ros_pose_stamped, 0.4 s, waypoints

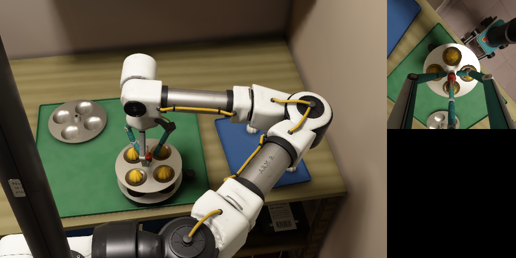R 459 -130 132, 0 0 -100, -35 94 0, 28, tips 0 -20 199, 18 10 200, -18 10 200. Base. Camera -328 -182 1164, 64 -6 -76, -8 -100 1
pose: {position: {x: 0.4588, y: -0.1301, z: 0.1319}, orientation: {x: 0.176, y: -0.984, z: -0.001, w: 0.001}}
gripper: {position: 0.0284}
thumb: {thumb_x: 0.0000, thumb_y: -0.0200, thumb_z: 0.1992}
index: {index_x: 0.0183, index_y: 0.0104, index_z: 0.1999}
middle: {middle_x: -0.0178, middle_y: 0.0104, middle_z: 0.1996}
base: {forward: 0.0000, left: 0.0000, turn_left: 0.000}

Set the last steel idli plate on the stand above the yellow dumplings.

pose: {position: {x: 0.4848, y: -0.0960, z: 0.1592}, orientation: {x: 0.176, y: -0.984, z: 0.000, w: 0.000}}
gripper: {position: 0.0317}
thumb: {thumb_x: 0.0000, thumb_y: -0.0218, thumb_z: 0.1991}
index: {index_x: 0.0197, index_y: 0.0111, index_z: 0.1999}
middle: {middle_x: -0.0192, middle_y: 0.0110, middle_z: 0.1995}
base: {forward: 0.0001, left: -0.0002, turn_left: 0.000}
